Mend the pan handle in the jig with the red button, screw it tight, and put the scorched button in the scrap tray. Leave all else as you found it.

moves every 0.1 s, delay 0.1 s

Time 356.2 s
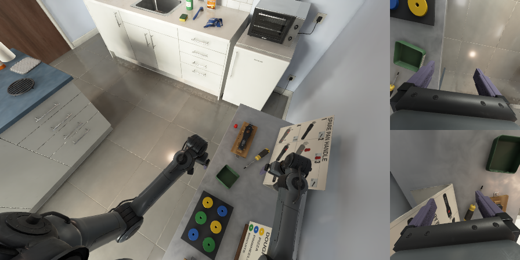C560 R593697292500600500412500547094e555648210 L501697311500600500412500547094e439655246

hold
B500500503
B502499510
B503497520
B505496531
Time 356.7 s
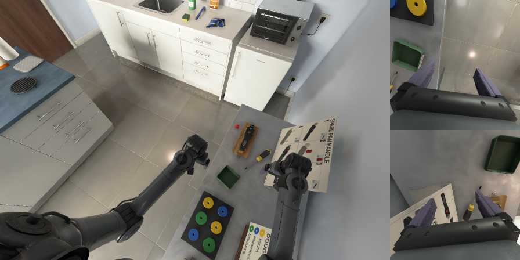C560 R591697296500600500410500545094e555648212 L498697312500600500411500545094e439655245

B506495541
B508494549
B509493557
B510492563
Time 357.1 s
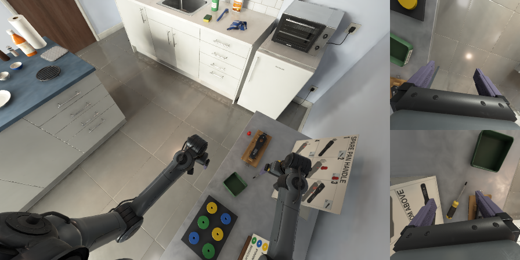C561 R594697299500600500410500543094e560648216 L501697314500600500410500543094e442656246

B511492569
B512491574
B512491577
B512491578
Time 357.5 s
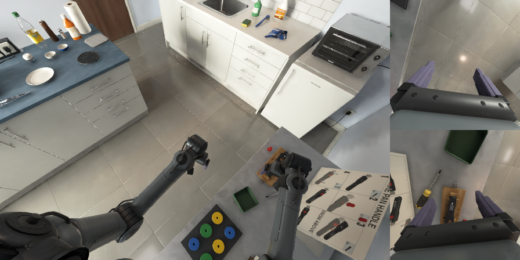C560 R590694301500600500409500542094e557645217 L497695314500600500409500542094e439653245

B512491579
B512491578
B512491575
B512491571
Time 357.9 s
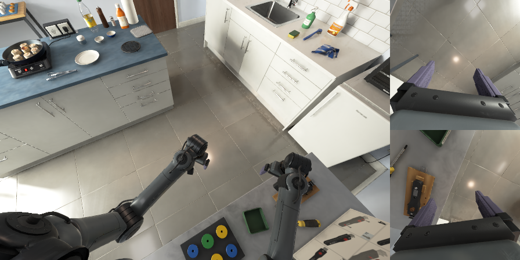C560 R593692302500600500409500542094e560643218 L499693315500600500409500542094e442651246

B511492567
B510493561
B508494554
B507495545
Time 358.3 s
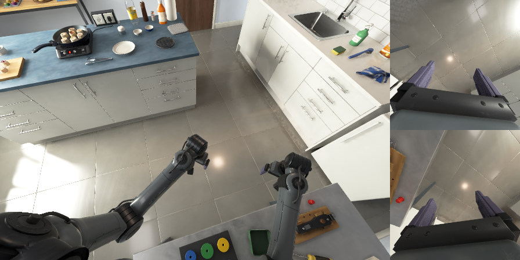C561 R596696296500600500410500544094e560647213 L502696312500600500410500544094e443655244

B505496536
B504496526
B502498516
B501499507
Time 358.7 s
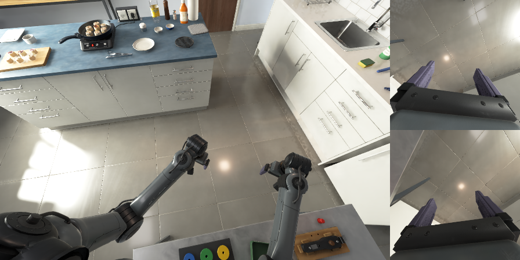C561 R594694289500600500411500546094e557645207 L501694307500600500411500547094e441652241

hold
hold
hold
hold
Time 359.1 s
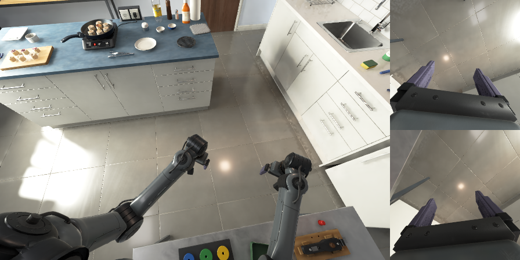C561 R595694288500600500412500547094e556645206 L502694307500600500412500547094e441652242

R504501495500504500461
R510503488500508500500
R518505478500514500500
R523506470500520500500
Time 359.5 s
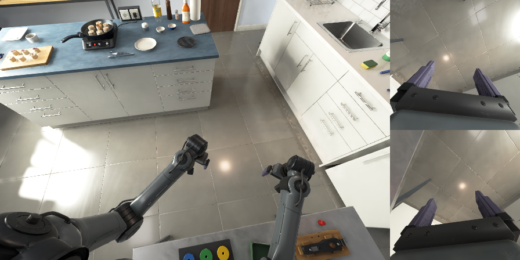C561 R599695283500600500418500558091e557646203 L502694307500600500412500547094e441652242

R525507460500523500500
R525509452500525500500
R519509446500524500500
R514507443500522500500
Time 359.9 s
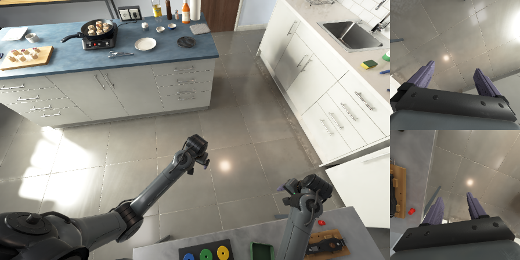C561 R610699260500600501448499585055e555650190 L502694307500600500412500547094e441652242

R510507442499521500500
R508507442499520500500
R506506442500519500500
R506506442500519500500
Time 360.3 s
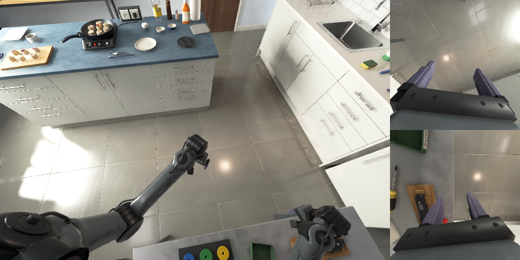C561 R614701234500600501476499597055e548653175 L502694307500600500412500547094e441652242

R506507441499519500500
R507507442499519500500
R507506442499519500500
R506506442500519500500
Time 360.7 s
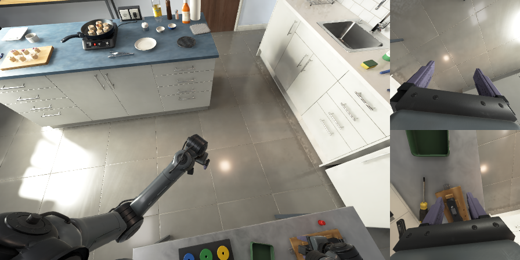C561 R617704208500600500505500600055e539653167 L502694307500600500412500547094e441652242

R506506443500519500500
R506506447499518500500
R505505460499513500500
R503503473499508500500
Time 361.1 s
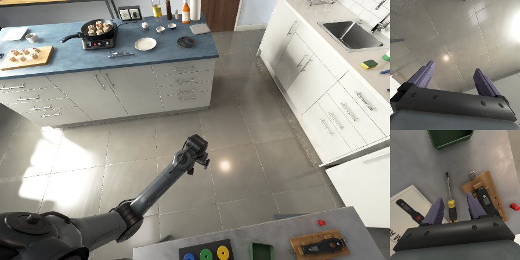C561 R619706189500600500526500596055e533653166 L502694307500600500412500547094e441652242

R501502488500504500500
hold
hold
hold
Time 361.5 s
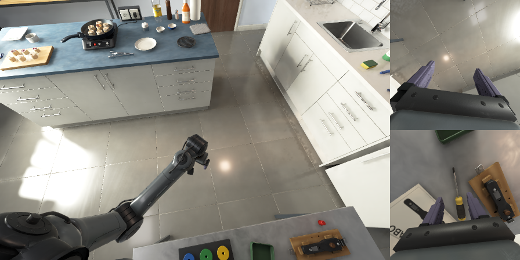C561 R619707186500600501530500595055e532653166 L502694307500600500412500547094e441652242

hold
R506504499498500496500
R513510497497501492500
R519516496496501488500
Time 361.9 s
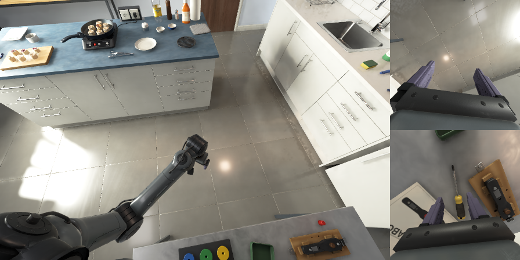C561 R622709185505600498531500595055e532653165 L502694307500600500412500547094e441652242

R524520496495500485500
R521521496495500486500
R516520497497500489500
R510520499498500494500
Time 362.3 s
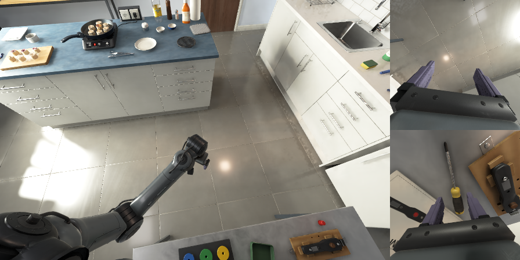C561 R631718183524597492531500595055e532653166 L502694307500600500412500547094e441652242

R504520500499500497500
R502518500
R499516500
R500509500
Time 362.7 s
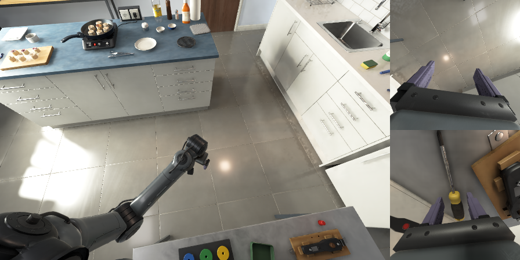C561 R632726183527596491531501595055e532653169 L502694307500600500412500547094e441652242

hold
hold
R499500500500500500460
R499500500500500500460
R500500500500500500460
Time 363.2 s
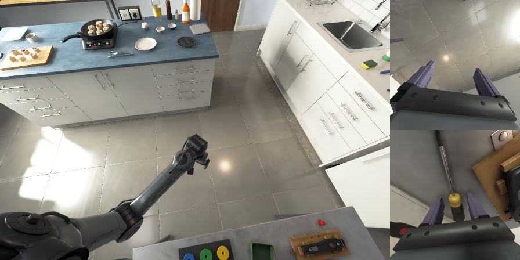C561 R632727183527596491531500595053e532653169 L502694307500600500412500547094e441652242

R500500500500500500460
R500500500500500500462
hold
hold
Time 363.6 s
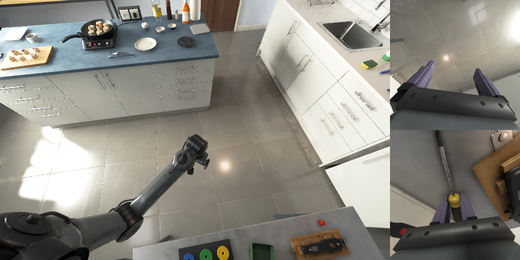C561 R632727183527596491531500595027e532653169 L502694307500600500412500547094e441652242

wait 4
Le505500495
Le509500492
Le510500493
Le510499494
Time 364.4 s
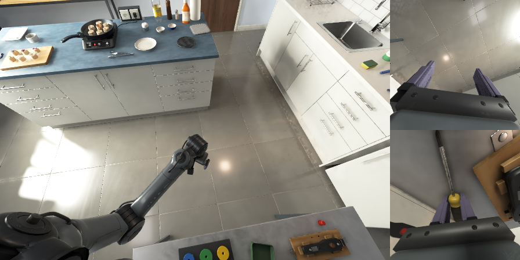C561 R632727183527596491531500595027e532653169 L502694307500600500412500547094e444652239

Le511498495
Le512498496
Le512498497
R500498500 L500500500500500500460e512498498
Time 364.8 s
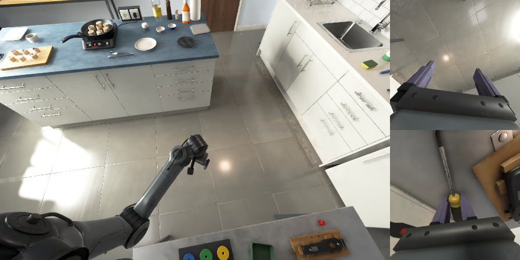C561 R631728184527596491531500595027e531655170 L501696308500600500412500547094e448653238

R500490500 L500500502500501499460
R500479500 L500501504500501499460
R500467500 L500501507500502498463
R500460502500499500500 L500502510501503497500
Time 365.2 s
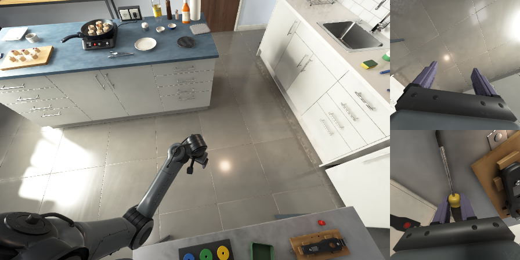C561 R631718183527596491531500595027e532653165 L502695309502600500413501549060e451651238

R496460511501496498500 L500502512501504496500
R489465523501492494500 L499503515501505495500
R481477539502486490500 L498503518501506494500
R475488550502481487500 L498504520501507493500
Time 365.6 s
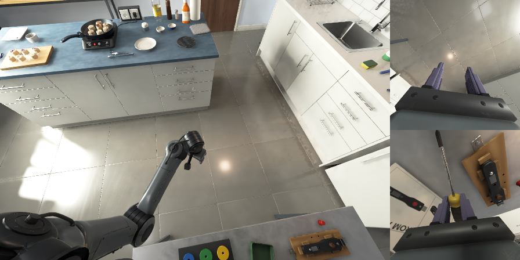C561 R627703193536593496518497598027e529651155 L502696315509600501417507555052e453651240

R471493558503479486500 L498503524501508492500
R471493559503478485500 L499504526502509491500
R471493560504478485500 L499504527502509491500
R469493561504478485500 L498504527502509491500
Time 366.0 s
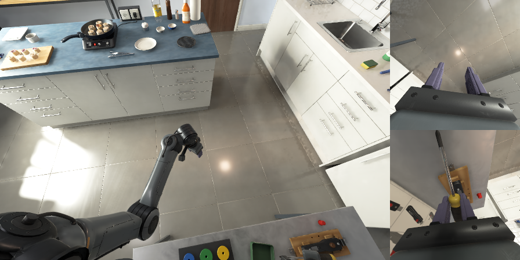C561 R614700219554583515484492598027e524648148 L501698326522598501427516566052e457648246

R468493561503478485500 L499502526502509491500e508492525
R469493560503478485500 L500500525502509491500
R469493560503478485500 L500497524501509491500
R468493560503478485500 L501496522501509491500
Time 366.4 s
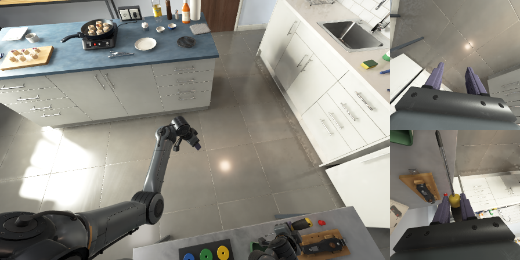C561 R600697245563568538451496587027e523648149 L501698337536593499440524576052e461644257

R467492560503478486500 L502492521502509491500
R467492560503478486500 L503489520502509491500
R467493560503478485500 L504487519501509491500
R466493560503478485500 L504485518501509492500
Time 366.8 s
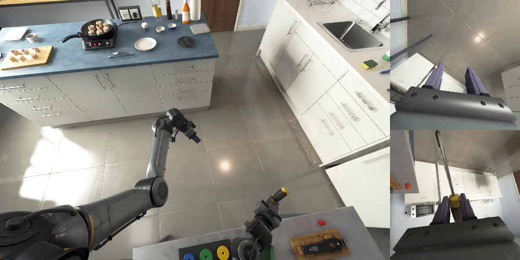C561 R587694268561554559428505570027e527651155 L502695345547588496453529583052e464638268

R465492560503478485500 L505481517502508492500
R465492559503478485500 L507478515502508491500
R465493559503478486500 L508476514501509491500
R464493559503478486500 L507475514501510491500
